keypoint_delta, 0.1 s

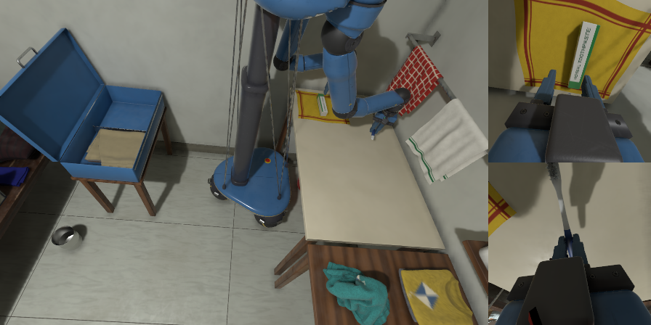R 777 869 878, 0 100 0, 92 0 -38, 15. L 579 838 1119, 0 100 0, -100 0 4, 52. Base. Camera 1215, 8 81 58, 99 -10 0

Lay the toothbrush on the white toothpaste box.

R484486511504500495497500504 L500500500501500500501500500 B500500500
